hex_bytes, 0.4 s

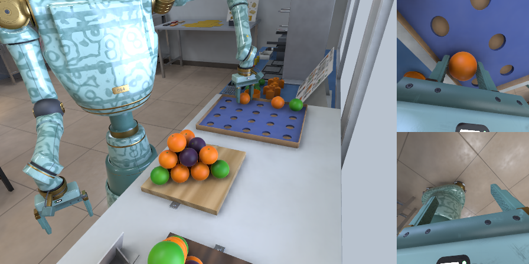R -436 618 516, 0 100 0, -87 0 -50, 110. L 181 501 1074, -1 100 1, -93 0 -36, 54. Base. Camera 1385, -3 53 85, 100 6 0

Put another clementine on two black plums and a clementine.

80080080080080080000083983275C7FB7FF7C6899800800800
